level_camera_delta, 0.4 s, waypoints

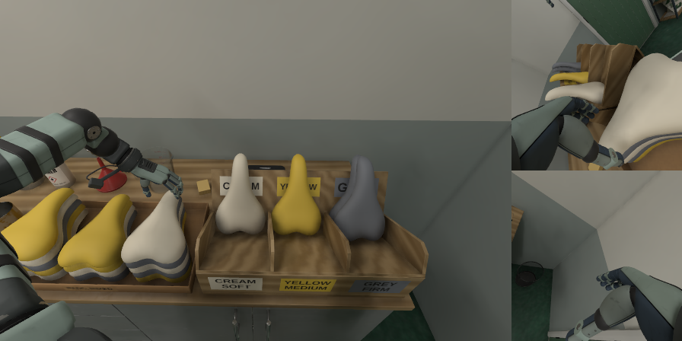R 532 208 117, 1 100 0, 74 -1 67, 81, tips 13 -10 103, 18 89 104, 3 90 105, -11 90 102. L -260 478 445, 0 100 7, -100 0 2, 71, tips 12 2 105, 18 -81 105, 3 -81 105, -10 -82 102. Base. Head 23 41. Camera 1549, 0 66 75, 100 0 0

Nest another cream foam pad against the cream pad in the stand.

R500500500 L500523500501500499501t500500500i500500500m500500500r500500500 B500500500
